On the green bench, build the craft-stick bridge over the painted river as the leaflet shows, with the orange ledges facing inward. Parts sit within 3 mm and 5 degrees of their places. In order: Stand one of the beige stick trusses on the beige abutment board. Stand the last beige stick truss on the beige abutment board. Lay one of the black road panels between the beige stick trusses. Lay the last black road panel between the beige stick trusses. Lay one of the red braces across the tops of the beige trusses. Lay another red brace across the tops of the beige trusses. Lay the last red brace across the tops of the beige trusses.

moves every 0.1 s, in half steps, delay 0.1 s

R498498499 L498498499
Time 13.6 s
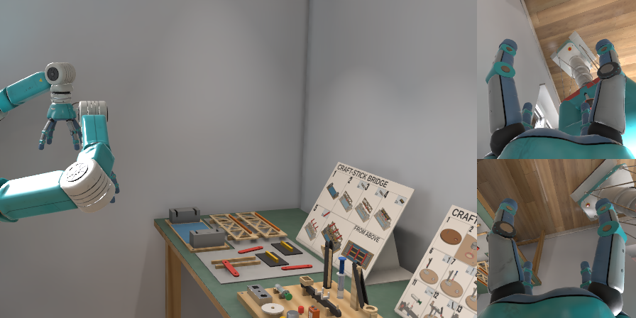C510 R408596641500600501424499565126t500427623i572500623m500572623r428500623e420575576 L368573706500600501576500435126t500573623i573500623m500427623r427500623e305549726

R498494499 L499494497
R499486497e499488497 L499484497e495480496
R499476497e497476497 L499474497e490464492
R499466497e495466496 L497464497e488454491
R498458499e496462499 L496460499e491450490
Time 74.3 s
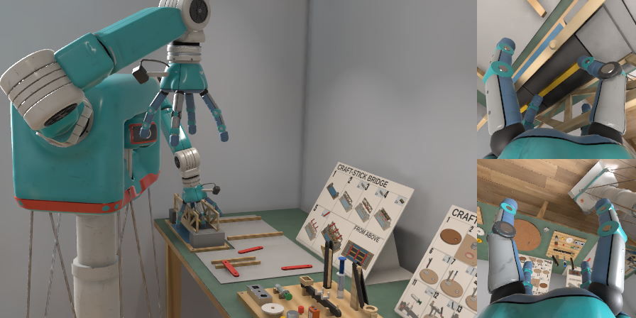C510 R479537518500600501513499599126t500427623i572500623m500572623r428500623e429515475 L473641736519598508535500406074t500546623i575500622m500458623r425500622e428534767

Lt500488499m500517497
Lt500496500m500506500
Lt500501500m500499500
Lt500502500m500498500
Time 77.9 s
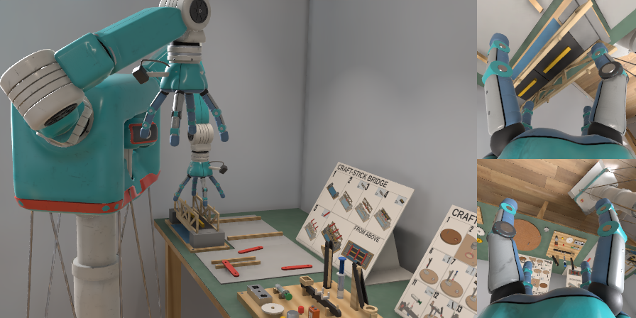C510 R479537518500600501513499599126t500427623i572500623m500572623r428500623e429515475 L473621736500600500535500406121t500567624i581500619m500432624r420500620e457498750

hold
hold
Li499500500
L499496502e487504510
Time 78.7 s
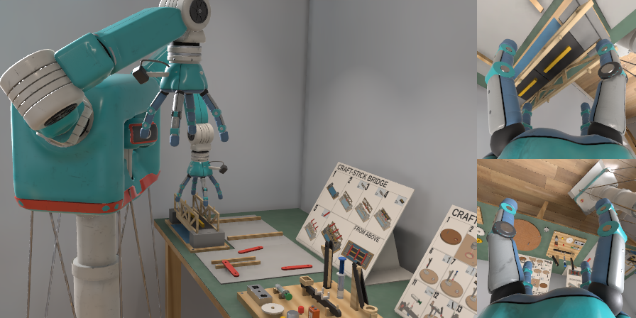C510 R479537518500600501513499599126t500427623i572500623m500572623r428500623e429515475 L473621736500600500535500406126t500573623i573500623m500427623r427500623e452500753

L511496494500492500500t500488500i489500500m500512500r511500500e478518517
L524496483500482500500t500488500i488500500m500513500r512500500
L543494474500470500500t500489500i489500500m500512500r511500500
L559492465501458498500t500493500i489500500m500512500r511500500
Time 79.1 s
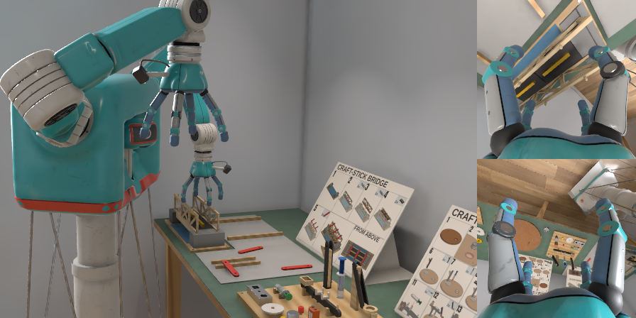C510 R479537518500600501513499599126t500427623i572500623m500572623r428500623e429515475 L476621734500600500543500410109t500562623i562500623m500439623r438500623e448504757

L567490460501450498500t500495500i488500500m500512500r511500500
L572488457501446498500t500496500i488500500m500512500r511500500
L577490451500442500500t500495500i490500500m500505500r510500500
L583490447502438501500t500493500i495500500m500505500r505500500
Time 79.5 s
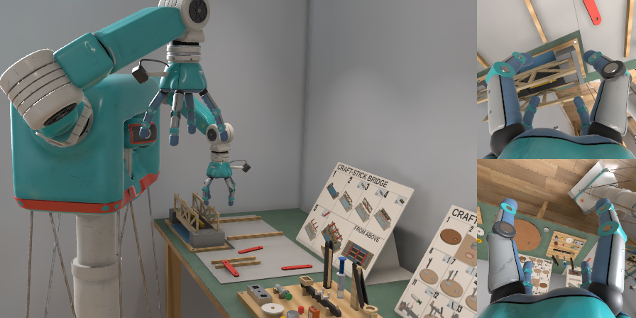C510 R478537519501600501513499599126t500427623i572500623m500572623r428500623e429515475 L491619724500600499573499432090t500555623i549500623m500452623r450500623e439532766

L586502445502438501500t500492500i497500500r504500500
L583522447501440498500t500501500i497500500m500504500r503500500
L566548457501450498500t500497500i489500499m500511499r511500499
L546572471501466498500i499500500m500501500r501500500
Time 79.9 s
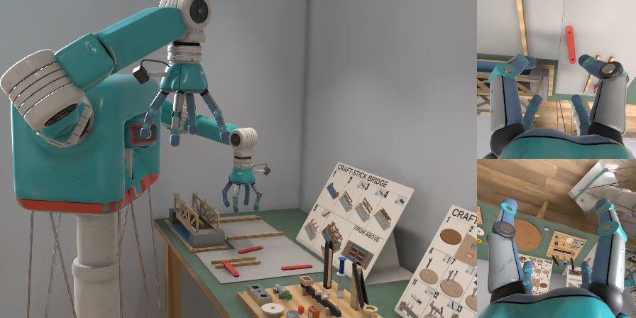C510 R479537518500600501513499599126t500427623i572500623m500572623r428500623e429515475 L509622712500600500595500470081t500550623i545500623m500455623r455500623e452557760

L529582481501478498500t500495500
L518576488501486498500i505500500
L511560494501490498500
L508542497
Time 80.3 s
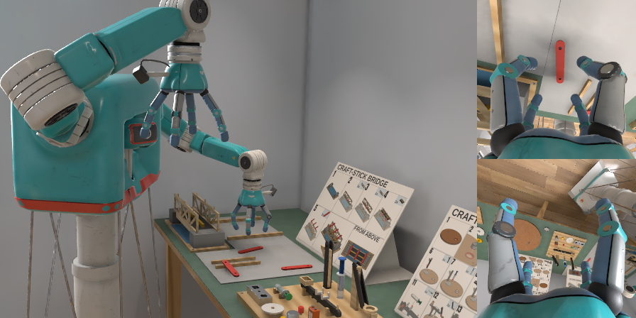C510 R479537518500600501513499599126t500427623i572500623m500572623r428500623e429515475 L515639708500600500599500485075t500545623i544500623m500456623r456500623e458572752

L503524497498496499500m500499500
L501508498498498499500
hold
hold
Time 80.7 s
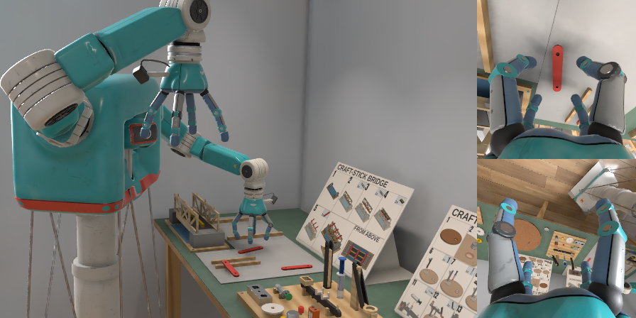C510 R479537518500600501513499599126t500427623i572500623m500572623r428500623e429515475 L516644708500600500599500488076t500545623i545500623m500456623r456500623e458575750

L498502499t500496500i496500500m500504500r504500500
L498508499t500488500i488500500m500512500r512500500
L497514497500502500500t500488500i488500500m500512500
L497516497t500488500i488500500m500512500r512500500
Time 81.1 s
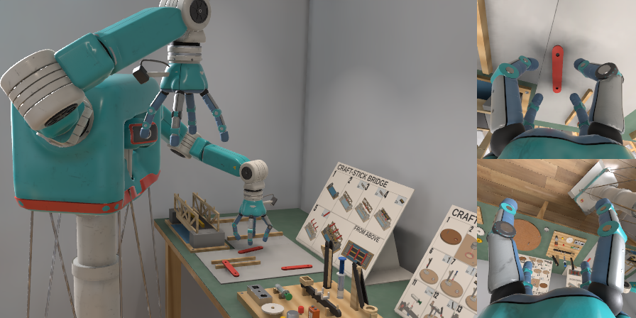C510 R479537518500600501513499599126t500427623i572500623m500572623r428500623e429515475 L516646708500600500599500488063t500538624i539500623m500461623r461500623e458576750

L497518497t500497499i497500499m500503499r504500499
L496518499t500493498i490500498m500510498r510500498
L498514499t500498500i498500500m500502500r502500500
L498510499t500494498i492500498m500508498r508500498
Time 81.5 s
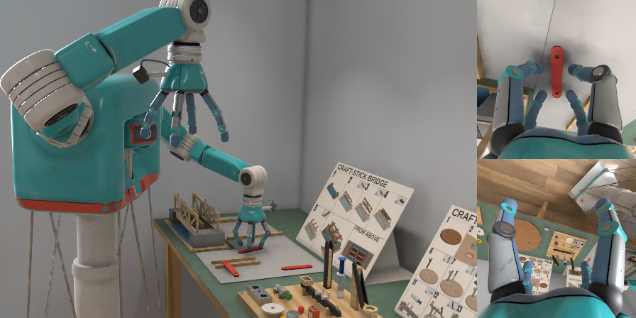C510 R479537518500600501513499599126t500427623i572500623m500572623r428500623e429515475 L516650707500600500599500487048t500531623i531500622m500469623r470500623e458578748

L500508500t500499501i499500501m500500501r500500501
L500506500t500497499i495500499m500506499r506500499
L500504500t500501501i501500501m500498501r498500501
L498502499
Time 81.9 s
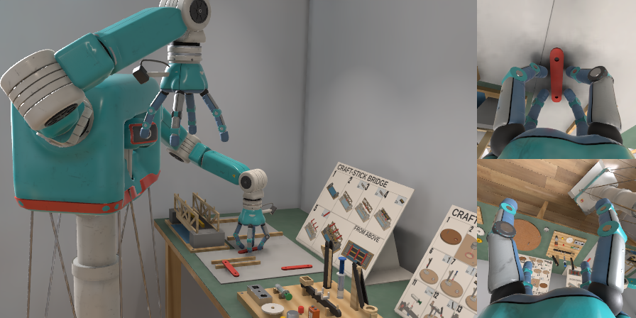C510 R479537518500600501513499599126t500427623i572500623m500572623r428500623e429515475 L516653707500600500599500487038t500527622i526500622m500475622r475500622e458579747

L498500499i502500501
hold
Lt500497500i497500500m500503500r504500500
Lt500489500i489500500m500511500r511500500
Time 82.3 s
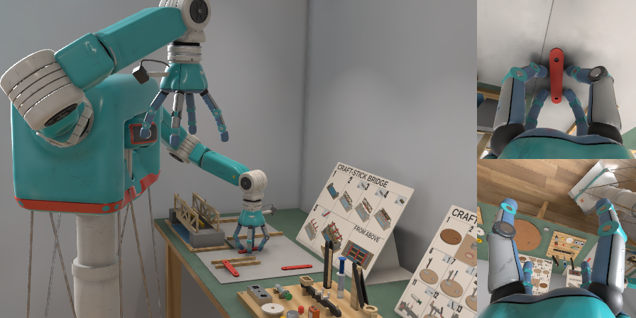C510 R479537518500600501513499599126t500427623i572500623m500572623r428500623e429515475 L516653707500600500599500487041t500528623i527500623m500472623r473500623e458580747

Lt500489500r511500500
Lt500488500i489500500m500511500r511500500
L499498502502502501500t500498499i496500498m500503498r504500498
Lt500497497i493500496m500506496r507500496
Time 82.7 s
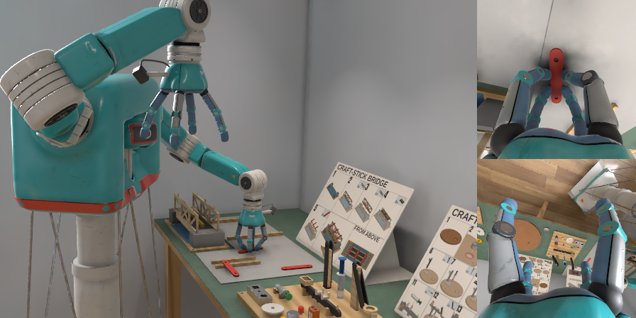C510 R479537518500600501513499599126t500427623i572500623m500572623r428500623e429515475 L516653707500600500599500487023t500517624i519500624m500481624r482500624e458579747

L497500501500500500500m500506496
L498496499t500492498i489500496m500511497r512500496
L498492499t500492498i488500496m500512496r513500495
L500486500t500491497i487500495m500513495r514500494
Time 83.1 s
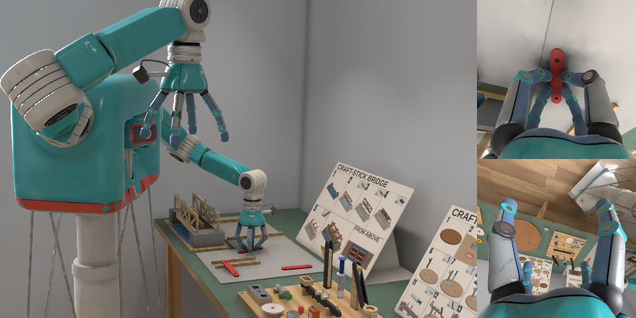C510 R479537518500600501513499599126t500427623i572500623m500572623r428500623e429515475 L516653707500600500599500486020t500516622i517500623m500482623r482500623e458579747

L500482500t500491496i485500494m500515494r515500493
L500472500t500490495i484500492m500516492r517500492
L500466500t500489494i483500491m500517491r518500491
L500474500t500488494i482500490m500518490r519500490
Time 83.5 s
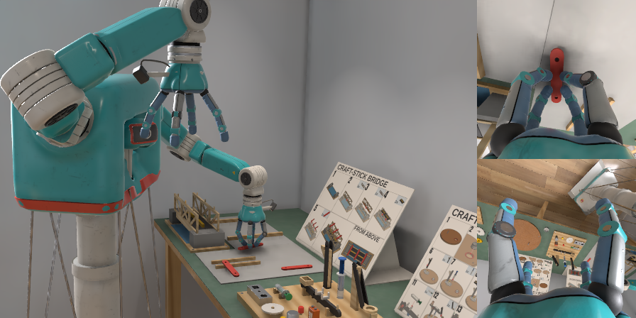C510 R479537518500600501513499599126t500427623i572500623m500572623r428500623e429515475 L516649707500600500599500486020t500516623i517500623m500482623r483500623e458578748

Lt500487493i480500489m500520489r520500489
Lr521500488
hold
L497494501
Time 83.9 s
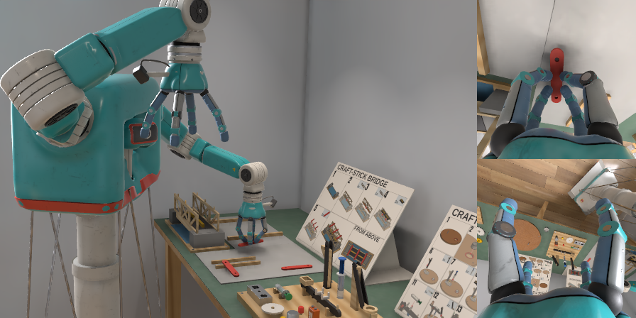C510 R479537518500600501513499599126t500427623i572500623m500572623r428500623e429515475 L516647707500600500599500486020t500516623i517500623m500482623r483500623e458577749

L494482504
L491466507500502500500
L485446511
L481428516500504500500
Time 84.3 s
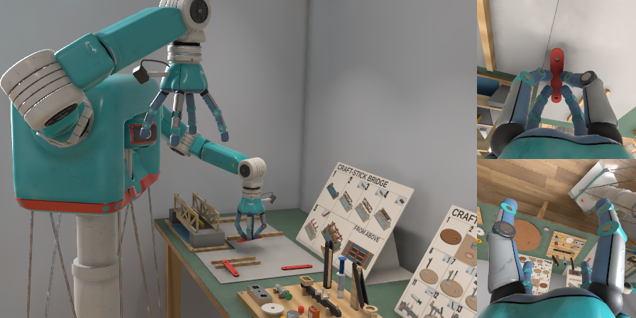C510 R479537518500600501513499599126t500427623i572500623m500572623r428500623e429515475 L514642708500600500599500485020t500516623i517500623m500482623r483500623e457575751

L475412520500504500500
L468406526502504501500
L458414537502508501500
L442432550499510502500
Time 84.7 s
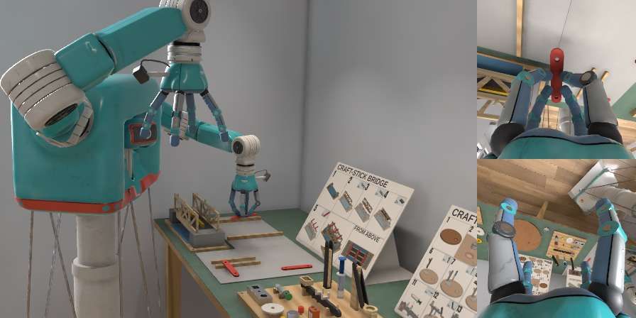C510 R479537518500600501513499599126t500427623i572500623m500572623r428500623e429515475 L510626712500600501599500483020t500516623i517500623m500482623r483500623e454563758

L429460560499512502500e430406537
L425484565502514501500e429398528
L432498559502512501500e454380512
L442502550499510502500e491360496
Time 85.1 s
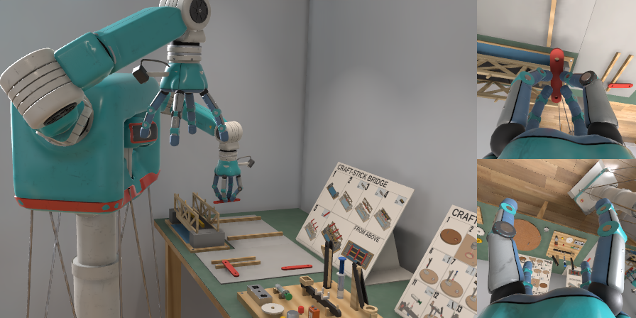C510 R479537518500600501513499599126t500427623i572500623m500572623r428500623e429514474 L494618726500600501596500474020t500516623i517500623m500482623r483500623e440542766

L448502544499510502500e528346472
L449502542499510502500e556346449
L446502545500510500500e559376442
L444500551500510500500
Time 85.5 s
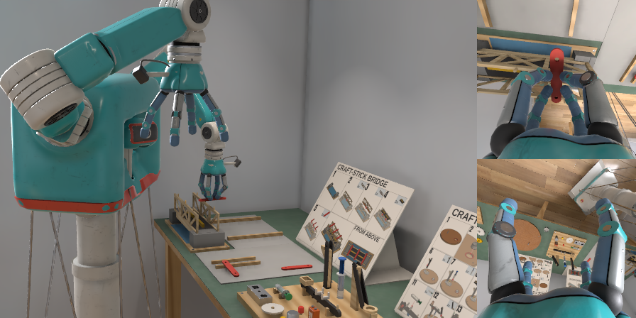C510 R479537518500600501513499599126t500427623i572500623m500572623r428500623e429515475 L482619737499600501594501467020t500516623i517500623m500482623r483500623e444510761

L444500551500510500500
L448500546500508500500
L461500534500506500500
L474498522
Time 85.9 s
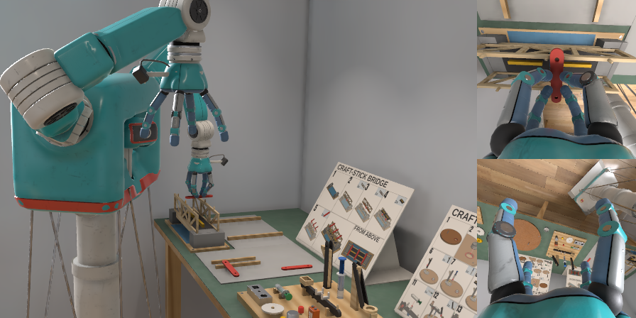C510 R479537518500600501513499599126t500427623i572500623m500572623r428500623e429514474 L471620747499600502592501461020t500516623i517500623m500482623r483500623e450497753

L487498512502502501500
hold
hold
hold
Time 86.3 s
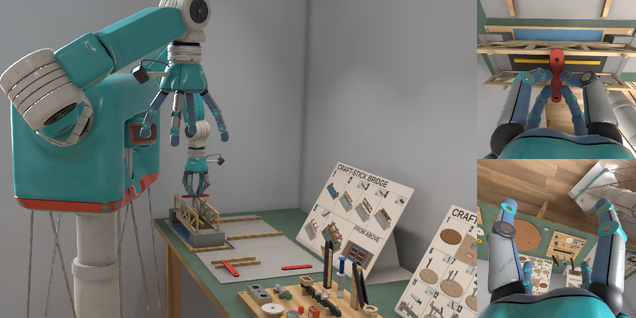C510 R479537518500600501513499599126t500427623i572500623m500572623r428500623e429514474 L469620749499600502592501460020t500516623i517500623m500482623r483500623e451496752

hold
hold
L500498500
hold
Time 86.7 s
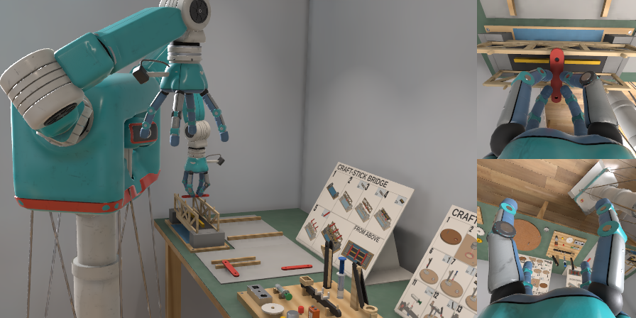C510 R479537518500600501513499599126t500427623i572500623m500572623r428500623e429514474 L469620749499600502592502460020t500516623i517500623m500482623r483500623e451496752

hold
L499504502499502497500
L499508504
L499510504498502499500
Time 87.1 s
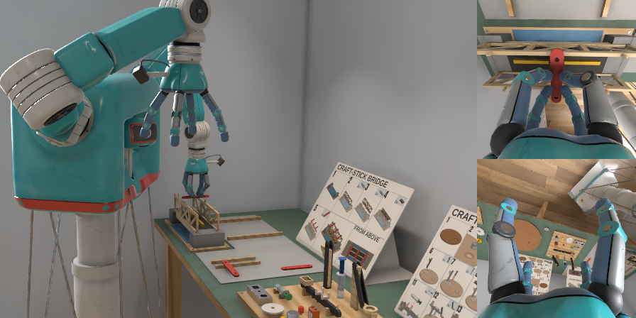C510 R479537518500600501513499599126t500427623i572500623m500572623r428500623e429514474 L469621749500600502591500459020t500516623i517500623m500482623r483500623e450497753

L499508502
L500508500
L500508500
L498510499
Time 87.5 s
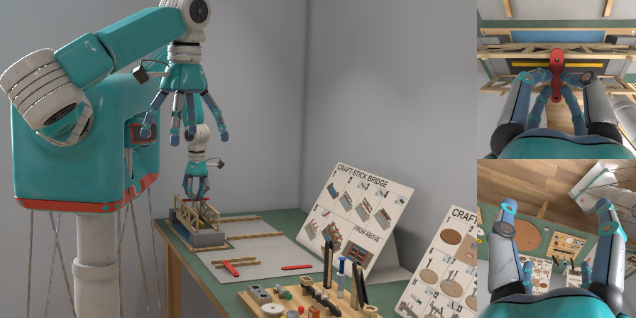C510 R479537518500600501513499599126t500427623i572500623m500572623r428500623e429514474 L469624749500600501591500458020t500516623i517500623m500482623r483500623e449500755

L498508499
L500504500
hold
hold
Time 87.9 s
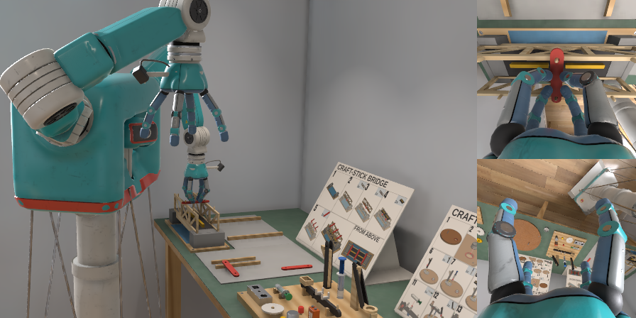C510 R479537518500600501513499599126t500427623i572500623m500572623r428500623e429514474 L469625749500600501591500458020t500516623i517500623m500482623r483500623e447503757

hold
Lt500492495i487500492m500514492r514500492
Lt500503499i500500498m500500498r501500498
Lt500511501i509500500m500491500r491500500
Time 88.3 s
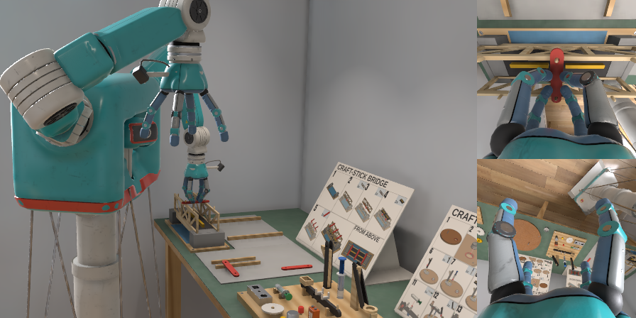C510 R479537518500600501513499599126t500427623i572500623m500572623r428500623e429514474 L469625749500600501591500458020t500516622i517500623m500482623r482500623e447503757

Lt500512501i511500500m500489500r489500500
Lt500510501i511500501m500489501r489500501
Lt500504500i506500500m500495500r494500500
Li502500500r498500500
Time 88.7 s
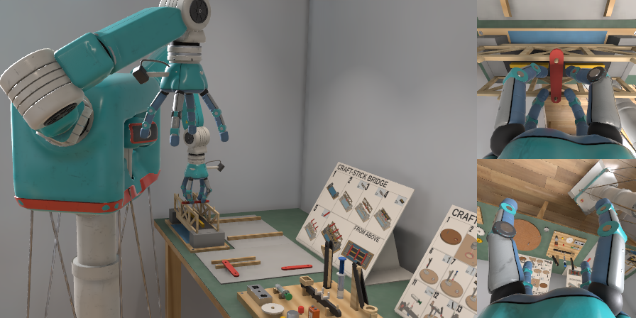C510 R479537518500600501513499599126t500427623i572500623m500572623r428500623e429514474 L469625749500600501591500458041t500528623i527500623m500472623r473500623e447503757

hold
hold
hold
L497496501
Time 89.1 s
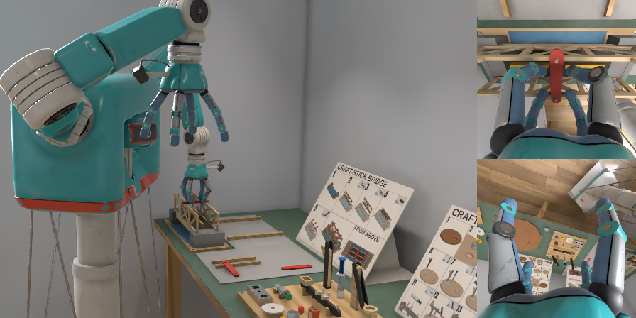C510 R479537518500600501513499599126t500427623i572500623m500572623r428500623e429514474 L469625749500600501591500458042t500528623i528500623m500472623r472500623e447503757

L500492500
L503480497
L511468489
L528466472
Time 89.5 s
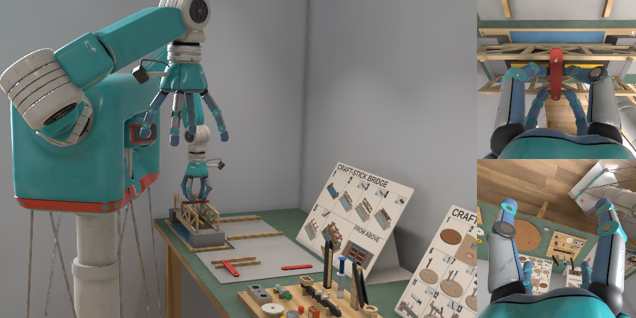C510 R479537518500600501513499599126t500427623i572500623m500572623r428500623e429514474 L469623749500600501591500458042t500528623i528500623m500472623r472500623e448501756

L547472452e507494492
L562484440500502500500
L567492432
L564492441
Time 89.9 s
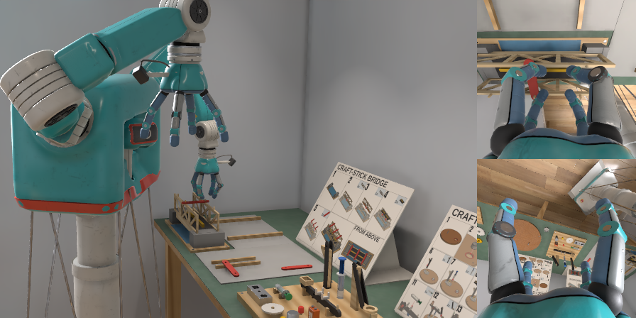C510 R479537518500600501513499599126t500427623i572500623m500572623r428500623e429515475 L480619738500600501590501457042t500528623i528500623m500472623r472500623e449500755

L552492456e435652561
L545494462e468644533
Re502500501 L551496453e505632510
L564500441500500500500e534624494
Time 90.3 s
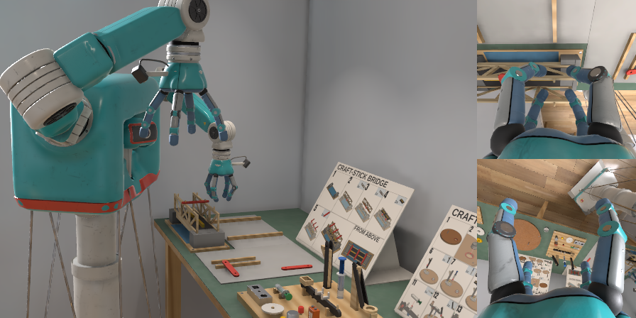C510 R478537519501600501513499599126t500427623i572500623m500572623r428500623e429515475 L492618727500600501590500457042t500528623i528500623m500472623r472500623e439529766

L574504432
L576514427
L576522427500502500500
L576530427
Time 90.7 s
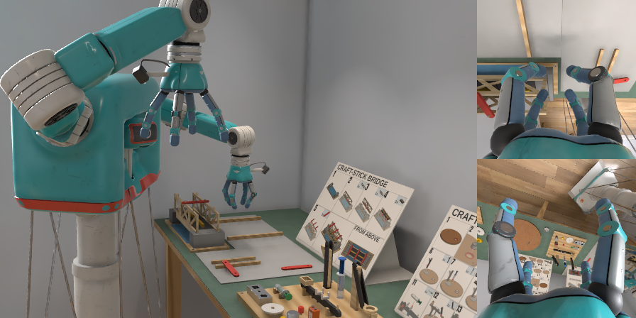C510 R479537518500600501513499599126t500427623i572500623m500572623r428500623e429515474 L507620712500600501590501457042t500528623i528500623m500472623r472500623e451555762

L575538428
L573540430
L572540431499502497500
L573540430
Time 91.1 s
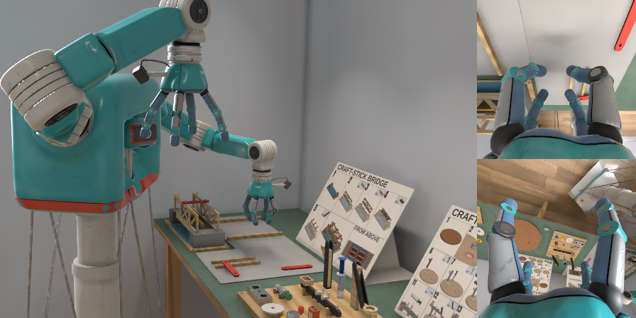C510 R479537518500600501513499599126t500427623i572500623m500572623r428500623e429515474 L522628699499600501590501456042t500528623i528500623m500472623r472500623e468570748

L573540430
L572540431
L570538435498502499500
L561532442
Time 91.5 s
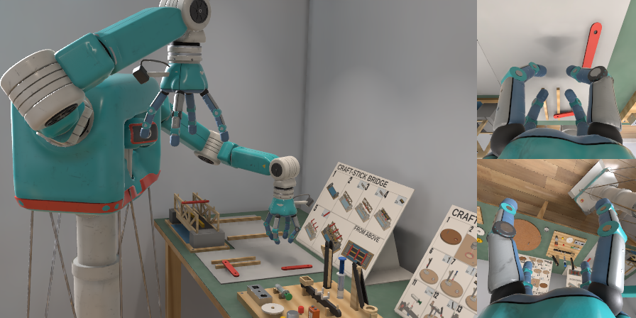C510 R479537518500600501513499599126t500427623i572500623m500572623r428500623e429515474 L540638682500600500589500455042t500528623i528500623m500472623r472500623e482577730

L549526451
L535518464
L523510479
L510502491
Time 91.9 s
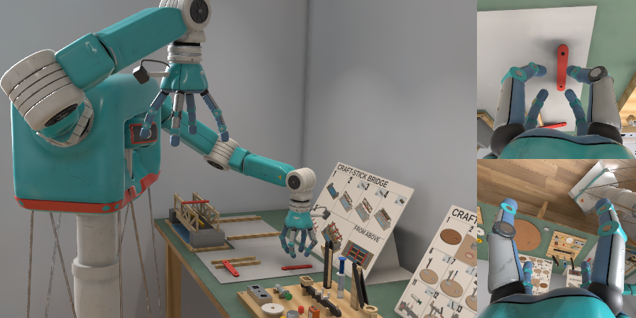C510 R479537518500600501513499599126t500427623i572500623m500572623r428500623e429515474 L549644672500600500589500454042t500528623i528500623m500472623r472500623e490579715

hold
hold
hold
L495510496
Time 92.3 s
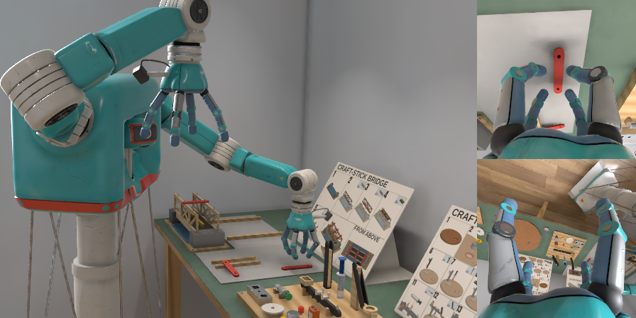C510 R479537518500600501513499599126t500427623i572500623m500572623r428500623e429515474 L550644671500600500589500454042t500528623i528500623m500472623r472500623e491578713

L492524493500502500500
L490530494
L493528495500502500500
L496520499
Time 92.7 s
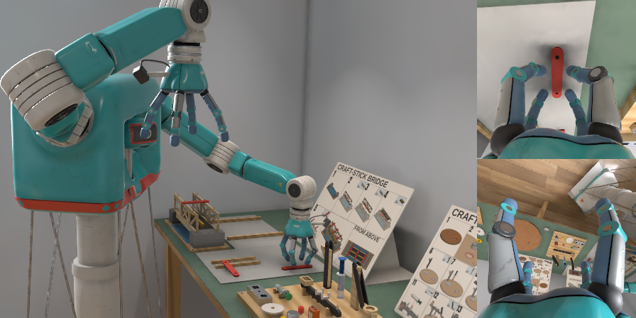C510 R479537518500600501513499599126t500427623i572500623m500572623r428500623e429515474 L549650670500600500588500453042t500528623i528500623m500472623r472500623e491580712

L498514499
hold
hold
Lt500496500i496500500m500504500r504500500
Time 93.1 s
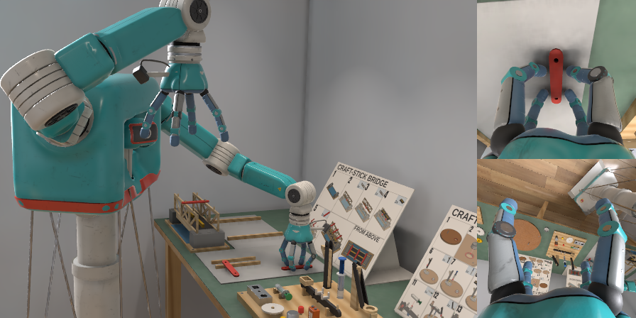C510 R479537518500600501513499599126t500427623i572500623m500572623r428500623e429515475 L549653670500600500588500453042t500528623i528500623m500472623r472500623e490581710

Lt500488500i489500500m500511500r511500500
Li489500500m500511500r512500500
L497496501t500489500i488500500m500512500r512500500
L497492501t500498498i495500498m500505498r504500498
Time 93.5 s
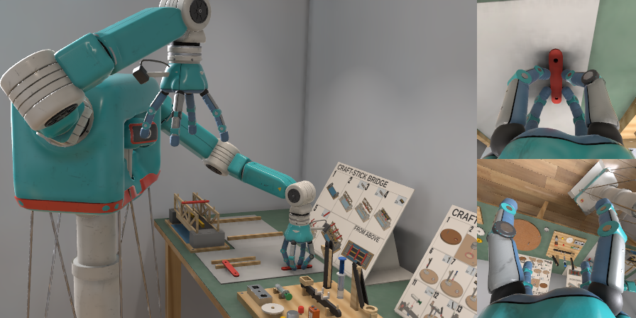C510 R479537518500600501513499599126t500427623i572500623m500572623r428500623e429515474 L549653670500600500588500453025t500518623i520500623m500480623r480500623e490581710

L499486502t500496497i493500496m500507496r506500496
L500482500t500492497i489500495m500511495r511500495
L501470498i489500495m500512495r512500495
L499466497t500491497i487500495m500513495r514500495e500496506
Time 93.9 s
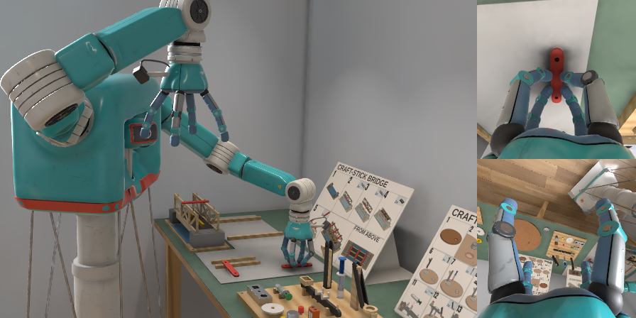C510 R479537518500600501513499599126t500427623i572500623m500572623r428500623e429515474 L549650670500600500588500453020t500516623i517500623m500482623r482500623e490581711

L498474499t500490496i486500494m500514494r515500494
Lt500489495i485500493m500515493r516500493
Lt500488494i484500492m500517492r517500491
Li482500491m500518491r518500490
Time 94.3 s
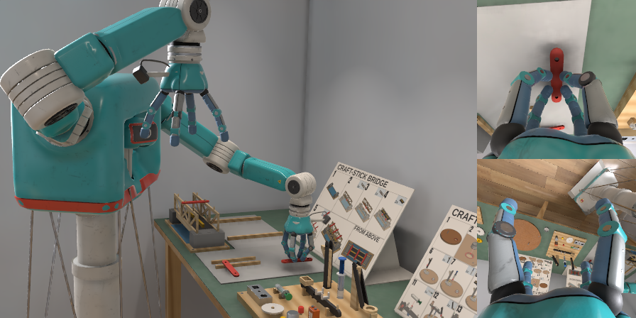C510 R479537518500600501513499599126t500427623i572500623m500572623r428500623e429515474 L549646670500600500588500453019t500516624i517500623m500483623r482500624e490580712

L499496504t500487493i481500490m500519490r520500489
L489488513t500486492i480500489m500521489r521500488
L478480524
L466472538
